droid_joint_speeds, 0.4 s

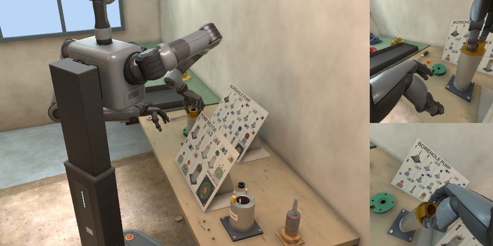R joints 99 36 -117 102 -116 71 -46, 493 -93 1008, -1 0 -100, 77 -63 -1, 40, tips 17 20 123, 26 77 125, 6 77 124, -13 40 64. L joints -25 16 -44 114 -31 -44 83, 396 35 923, 19 -48 -85, -93 -36 0, 79, tips 17 1 123, 28 -94 125, 6 -94 125, -13 -40 67. Torso joints 833. Base. Camera -847 -1141 1857, 68 56 -48, 63 -78 -2

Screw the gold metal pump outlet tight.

[-0.33, -0.28, 0.30, -0.84, 0.88, 0.76, 0.91, 0.75, 0.000, 0.011, -0.003, -0.002, -0.013, -0.003, 0.000, -0.011, -0.004, 0.000, 0.000, -0.010, -0.01, 0.00, 0.00, 0.00, -0.01, 0.00, 0.00, 0.18, 0.000, 0.000, 0.000, 0.000, 0.000, 0.000, 0.000, 0.000, 0.000, 0.000, 0.000, 0.000, 0.000, 0.000, 0.000, 0.000]
